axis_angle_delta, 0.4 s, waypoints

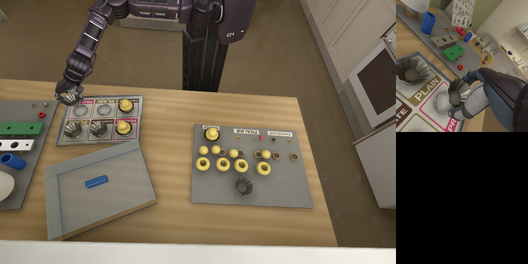R 90 -746 82, 0 0 -100, -33 -94 0, 54, tips 13 6 104, 20 73 105, 5 72 105, -8 35 48, -18 35 43. Base. Camera 754 -566 770, -40 28 -87, 46 89 7

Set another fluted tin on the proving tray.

position: 0.0 -0.1 -2.9; rotation: -0.45 0.47 -0.76 0.5; gripper: 3.9; thumb: 0.0 0.7 0.0; index: -0.1 -0.4 0.0; middle: 0.0 -0.4 -0.1; ring: 0.0 0.0 0.0; little: 0.0 0.0 0.0
base: 0.0 0.0 0.0
